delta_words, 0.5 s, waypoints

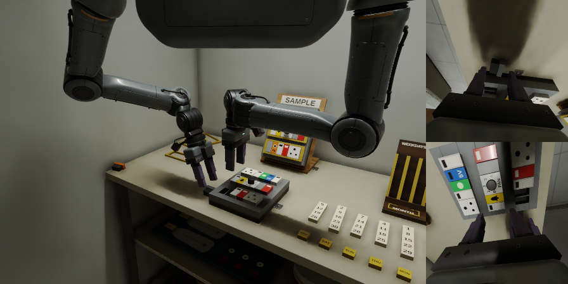R 71 392 842, 0 100 1, -58 0 -81, 55. L -20 449 832, 27 94 -21, 62 0 79, 47. Base. Camera 500, 0 35 94, 100 1 0

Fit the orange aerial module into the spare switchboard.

R right 0 tipaway 0 L right 8 down 30 near 7 tipaway 0 B500500500
